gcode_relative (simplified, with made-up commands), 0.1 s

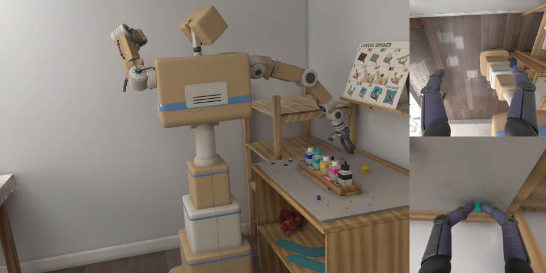R 57 -824 28, 0 -41 -91, 100 -1 0, 13, tips 0 -16 146, 0 14 147. L 454 280 450, 0 0 -100, 0 -100 0, 126, tips 0 75 146, 0 -74 147. Base. Camera -1743 335 679, 95 -18 -24, -21 -97 -8

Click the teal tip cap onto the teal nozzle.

T1 G91 G1 X0.0 Y-0.3 Z0.8 A0.0 B0.0 C0.0 S0.0
T1 M100 (thumb) 0.0 1.1 0.0
T1 M100 (index) 0.0 -1.0 0.1
